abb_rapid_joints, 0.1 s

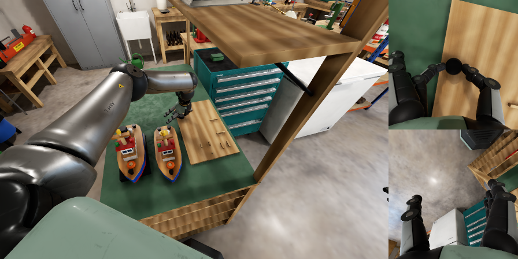R joints 1 131 10 126 -70 38 46, 380 -396 1179, 0 1 -100, 0 100 1, 126, tips 0 -75 145, 23 74 147, 0 74 147, -23 74 147. L joints 92 20 -128 50 -58 3 -99, 737 353 885, 25 29 -93, 71 -70 -3, 29, tips 0 25 144, 23 -94 136, 0 -21 146, -23 -94 136. Torso joints 781. Base. Head 22 47. Camera 130 28 1507, 63 25 -74, 37 -93 0
T_ROB_R: MoveAbsJ [1.4,130.8,9.7,125.7,-70.3,38.4,45.8], vmax, fine, tool0;
T_ROB_R: g_MoveTo 126.1;
T_ROB_R: Set_thumb [0.0,-75.3,145.1];
T_ROB_R: Set_index [23.0,73.7,146.7];
T_ROB_R: Set_middle [0.0,73.7,146.7];
T_ROB_R: Set_ring [-23.0,73.7,146.7];
T_ROB_L: MoveAbsJ [91.8,20.3,-128.4,49.6,-58.2,2.5,-99.1], vmax, fine, tool0;
T_ROB_L: g_MoveTo 29.0;
T_ROB_L: Set_thumb [0.0,25.3,144.4];
T_ROB_L: Set_index [23.0,-93.8,136.2];
T_ROB_L: Set_middle [0.0,-21.5,145.9];
T_ROB_L: Set_ring [-23.0,-93.8,136.3];
Set_torso [781.0];
Set_base [0.0,0.0,0.0];
Set_head [21.6,47.4];

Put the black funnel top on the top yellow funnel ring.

T_ROB_R: MoveAbsJ [1.3,130.5,9.5,126.2,-70.1,37.8,46.2], vmax, fine, tool0;
T_ROB_R: Set_index [23.0,73.6,146.8];
T_ROB_R: Set_middle [0.0,73.6,146.8];
T_ROB_R: Set_ring [-23.0,73.6,146.8];
T_ROB_L: MoveAbsJ [94.9,27.3,-123.1,62.3,-61.7,-4.5,-99.7], vmax, fine, tool0;
T_ROB_L: g_MoveTo 14.1;
T_ROB_L: Set_thumb [0.0,3.7,136.6];
T_ROB_L: Set_index [23.0,-86.7,140.3];
T_ROB_L: Set_middle [0.0,7.8,132.6];
T_ROB_L: Set_ring [-23.0,-86.7,140.3];
Set_torso [785.2];
Set_base [-0.1,0.1,0.0];
